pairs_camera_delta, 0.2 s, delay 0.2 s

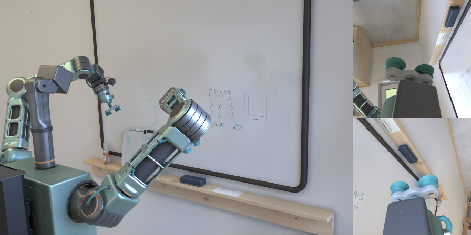R 59 116 1462, 19 71 67, -72 56 -40, 40. L -273 -20 1622, 44 89 8, 75 -42 51, 40. Camera 1592, -4 -98 -17

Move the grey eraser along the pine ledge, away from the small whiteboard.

R: position x=-2 y=+25 z=+63 rotation rx=-5.1 ry=-17.3 rz=-18.5 | L: position x=+0 y=+0 z=+0
